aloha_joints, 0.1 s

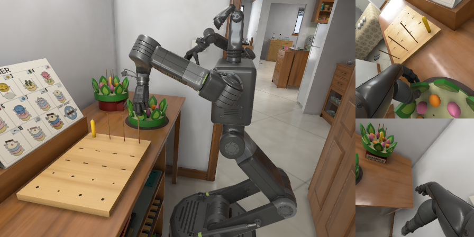R joints 79 109 -36 136 93 -89 52, 283 -413 273, 0 0 -100, 93 -37 0, 96, tips 15 -12 123, 21 106 124, 4 106 125, -13 107 122, -28 104 102. L joints 118 7 -119 89 114 -87 164, 450 31 98, -4 -28 -96, 8 -96 28, 16, tips 14 -31 125, 24 -62 126, 6 -62 125, -10 -42 58, -22 -41 53. Torso joints 248. Base. Camera 25 1026 536, 20 -89 -40, -97 -24 5
[2.061, 0.120, -2.082, 1.545, 1.983, -1.526, 2.860, 0.17, 0.014, -0.031, 0.125, 0.024, -0.062, 0.126, 0.006, -0.062, 0.125, -0.010, -0.042, 0.058, -0.022, -0.041, 0.053, 1.374, 1.902, -0.633, 2.377, 1.616, -1.561, 0.904, 1.00, 0.015, -0.012, 0.123, 0.021, 0.106, 0.124, 0.004, 0.106, 0.125, -0.013, 0.107, 0.122, -0.028, 0.104, 0.102, 0.248, 0.000, 0.000, 0.000]

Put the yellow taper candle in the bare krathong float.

[2.106, 0.161, -2.060, 1.552, 2.003, -1.571, 2.826, 0.18, 0.015, -0.031, 0.125, 0.024, -0.063, 0.125, 0.006, -0.063, 0.125, -0.010, -0.041, 0.064, -0.021, -0.040, 0.058, 1.374, 1.901, -0.632, 2.378, 1.616, -1.562, 0.905, 1.00, 0.015, -0.012, 0.123, 0.021, 0.106, 0.124, 0.004, 0.106, 0.125, -0.013, 0.107, 0.122, -0.028, 0.104, 0.102, 0.248, 0.000, 0.000, 0.000]
